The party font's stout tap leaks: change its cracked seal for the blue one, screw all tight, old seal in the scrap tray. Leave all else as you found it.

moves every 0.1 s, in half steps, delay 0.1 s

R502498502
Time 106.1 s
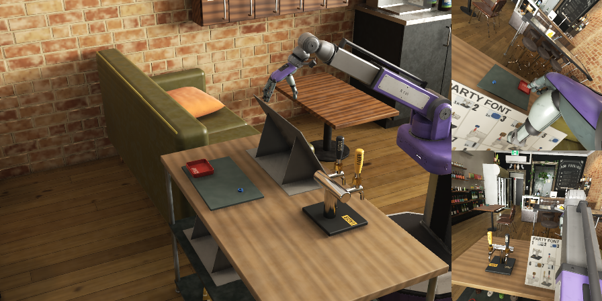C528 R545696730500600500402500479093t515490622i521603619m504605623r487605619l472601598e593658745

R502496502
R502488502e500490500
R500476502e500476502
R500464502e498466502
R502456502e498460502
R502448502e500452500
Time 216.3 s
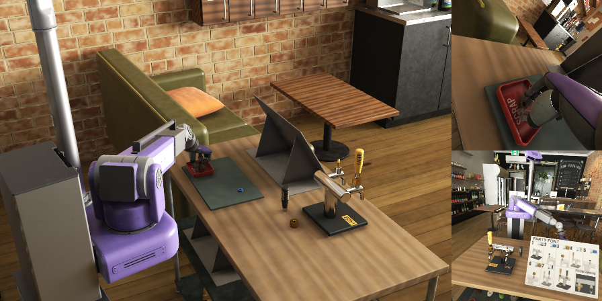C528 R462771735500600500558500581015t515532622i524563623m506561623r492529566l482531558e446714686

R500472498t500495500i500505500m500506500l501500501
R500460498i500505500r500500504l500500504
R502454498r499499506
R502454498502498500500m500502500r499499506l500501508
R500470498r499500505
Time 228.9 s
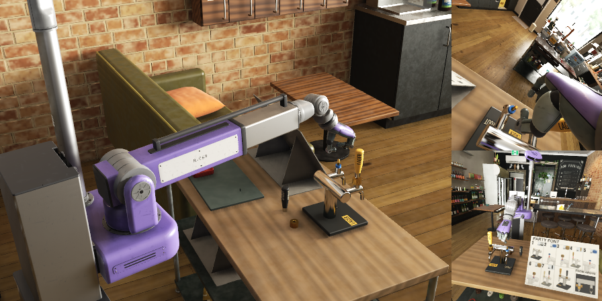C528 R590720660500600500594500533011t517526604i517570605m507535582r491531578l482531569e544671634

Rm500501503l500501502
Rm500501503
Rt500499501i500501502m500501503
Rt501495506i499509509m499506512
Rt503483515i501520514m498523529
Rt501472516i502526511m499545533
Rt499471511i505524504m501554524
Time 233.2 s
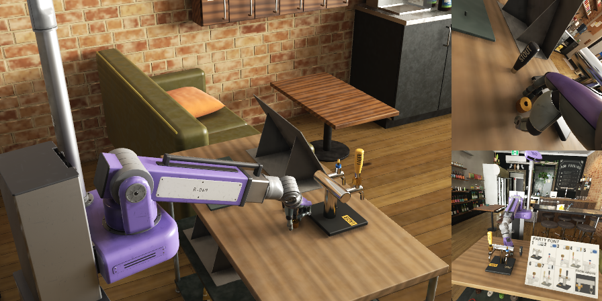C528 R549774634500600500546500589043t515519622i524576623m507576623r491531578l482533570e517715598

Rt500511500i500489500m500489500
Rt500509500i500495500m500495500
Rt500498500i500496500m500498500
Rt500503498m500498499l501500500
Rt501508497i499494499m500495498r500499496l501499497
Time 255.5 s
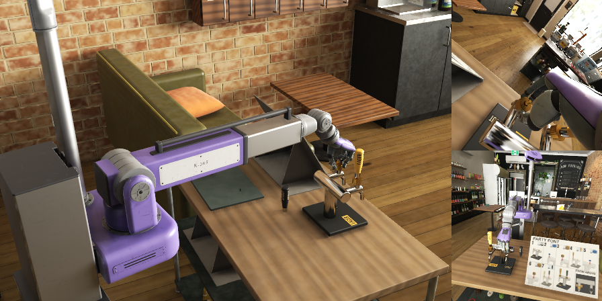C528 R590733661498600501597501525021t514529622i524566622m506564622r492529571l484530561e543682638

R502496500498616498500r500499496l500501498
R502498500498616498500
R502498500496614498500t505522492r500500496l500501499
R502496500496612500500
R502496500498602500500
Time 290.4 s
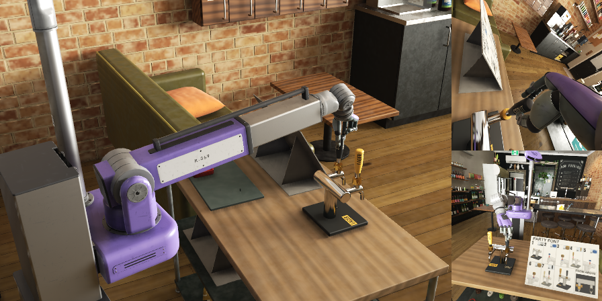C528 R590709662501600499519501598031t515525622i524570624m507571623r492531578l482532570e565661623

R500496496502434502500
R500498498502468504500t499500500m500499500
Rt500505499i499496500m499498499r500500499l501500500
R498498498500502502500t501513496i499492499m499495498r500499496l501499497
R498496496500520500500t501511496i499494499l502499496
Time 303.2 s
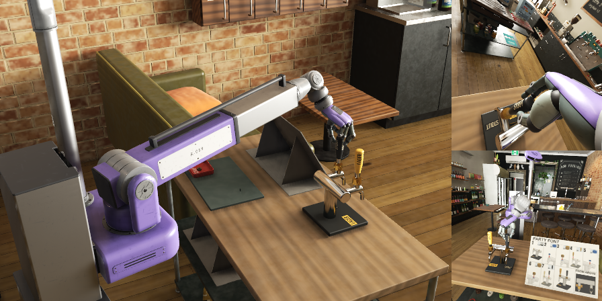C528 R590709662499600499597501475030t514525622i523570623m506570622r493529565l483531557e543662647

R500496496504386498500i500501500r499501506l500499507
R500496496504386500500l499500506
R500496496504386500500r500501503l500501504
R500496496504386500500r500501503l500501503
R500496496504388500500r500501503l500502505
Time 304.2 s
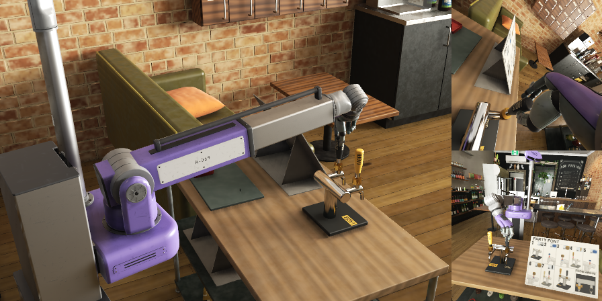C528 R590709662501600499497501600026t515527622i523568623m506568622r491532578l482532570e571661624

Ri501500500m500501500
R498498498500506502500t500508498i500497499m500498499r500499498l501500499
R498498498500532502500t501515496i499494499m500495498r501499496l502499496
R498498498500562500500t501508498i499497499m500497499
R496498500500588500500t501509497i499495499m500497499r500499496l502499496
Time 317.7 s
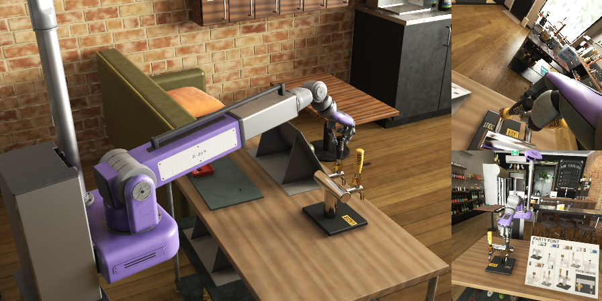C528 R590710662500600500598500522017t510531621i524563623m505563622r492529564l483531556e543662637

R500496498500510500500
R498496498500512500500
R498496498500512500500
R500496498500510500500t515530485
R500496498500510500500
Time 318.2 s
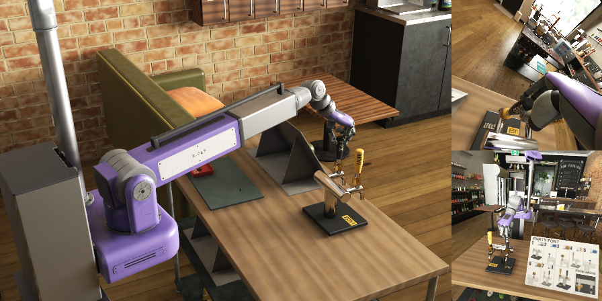C528 R590710661500600500599500513017t510531621i525563622m504563622r492529564l483531556e542662639

R500496500500510500500
R498496500500510500500
R498496500500512500500t516531485i496482495
R500496500500512500500
R500496498500510500500
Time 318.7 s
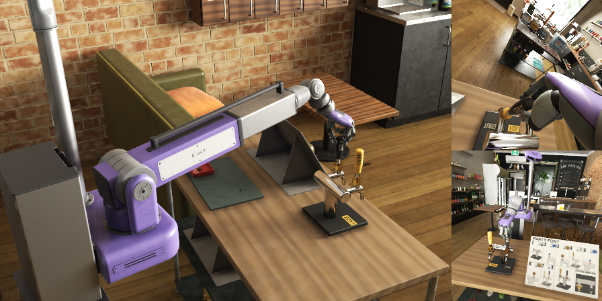C528 R590709661500600500600500504017t511531621i525563623m504563622r492529564l483531556e542662642

R498496498500510500500
R498496500500512500500t517529486m501487494
R500496500500512500500t517527488i496483495m501488495
R500496500500510500500t516525489i496484495m501489496
R498498498500500500500t516523490i496486496m500490496
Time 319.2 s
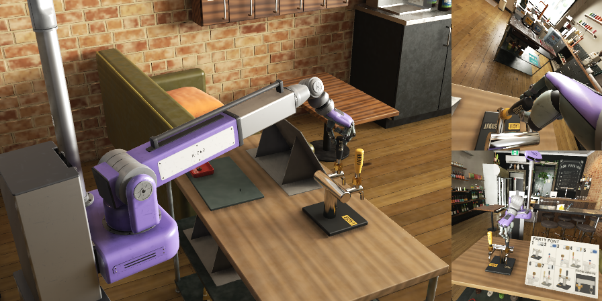C528 R590709661500600500600500496017t511531621i525562623m506563622r492529564l483531556e542662644

hold
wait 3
Rt514522491i497486496
Rt507511497i498493498m500495498r500500499
R500498498500500500500t499500500i499500500m500501500r500500501l499500500
Rt500499500i500501500r499500500l499500500
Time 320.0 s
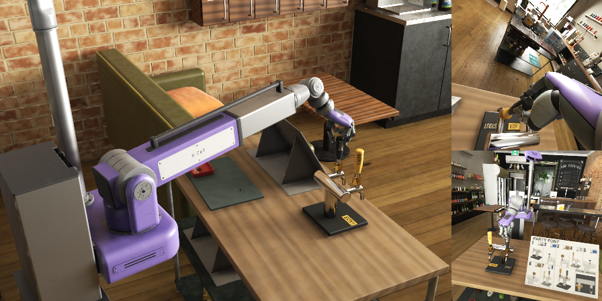C528 R590709661500600500600500498020t512529622i524564623m505564622r492529565l483531556e542662643

Rr500500499l501500500
R498498498500500500500t501500500i500501500m500501500r500500499l501500500
Rt501499500i500501500m500502500
Rt501495500i500505500m500506500r500500501l500500502
Rt502493500i500507500m500509500r500500505l500500508
Rt502495500i499505500m501506500r499502509l500499508
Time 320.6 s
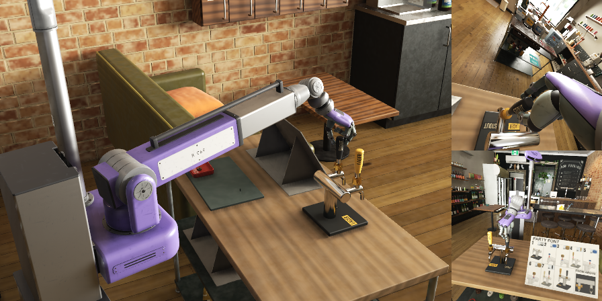C528 R590709661500600500600500498031t513524622i525570623m505571623r492529567l483531559e542662643

Rt502499500m501502500l500500505
Rm501499500r500502506l500500505
R500498496r500501503l500500504
Rr500501503l500500504
R500498496r500500502l500501502
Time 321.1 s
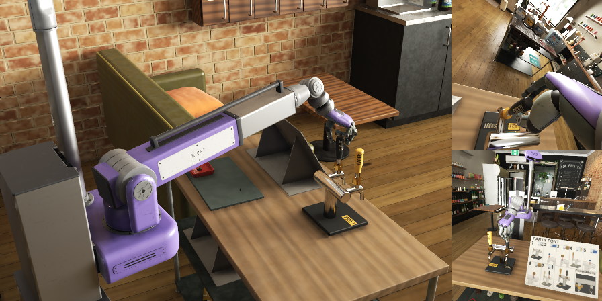C528 R590710661500600500600500498034t515523622i524572623m506572623r491531577l482530568e542662643

Rr500500502l500501502
Rl500501502
Rl500501503
R500486498t500497500i500504500m500503500l500501502
R500466498t500493500i500507500m500507500
R498442496t500490500i500510500m500510500
R494424496t501490500i500509500m500510500
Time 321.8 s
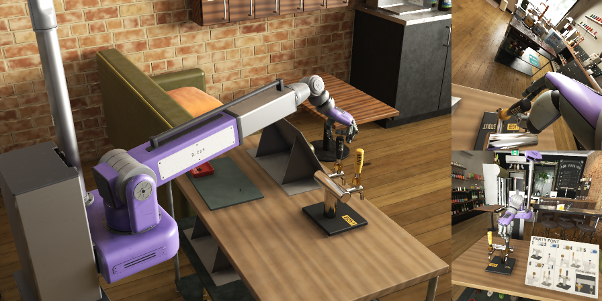C528 R590705661500600500600500498044t514519622i524577623m507577623r492531579l482532570e542657643

R484416490m500506500
R468420480
R454430468
R446444462
R448458464
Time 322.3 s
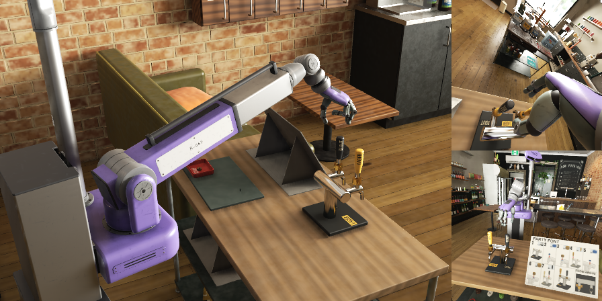C528 R583686657500600500600500498059t515510622i524584623m507585623r492531579l482532570e534641638

R458470472
R474482482
hold
hold
hold
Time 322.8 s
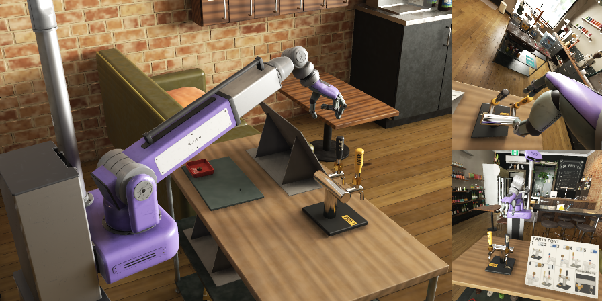C528 R575680652500600500600500498059t515510622i524584623m507585623r492531579l482532570e528638634

hold
hold
hold
hold
hold
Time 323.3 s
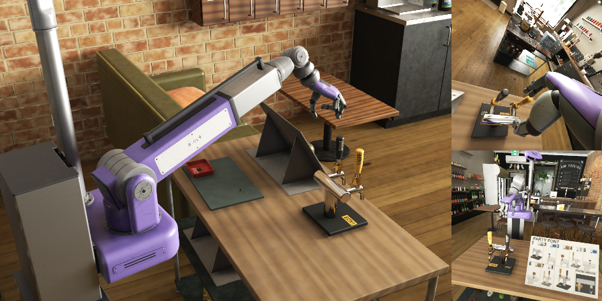C528 R575680652500600500600500498059t515510622i524584623m507585623r492531579l482532570e528638634

hold
hold
hold
hold
hold
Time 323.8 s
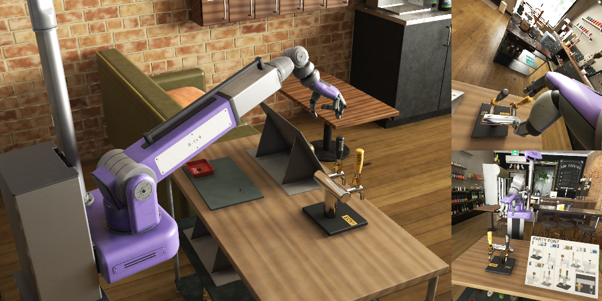C528 R575680652500600500600500498059t515510622i524584623m507585623r492531579l482532570e528638634

done
